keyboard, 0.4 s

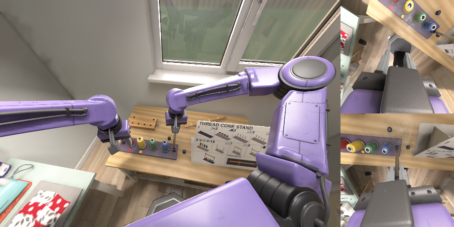R 26 500 323, 0 100 0, 99 0 11, 13. L -194 440 215, 0 100 0, 97 0 23, 40. Base. Camera 782, 0 76 65, 100 0 0

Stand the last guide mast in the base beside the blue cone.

R> f10 x13
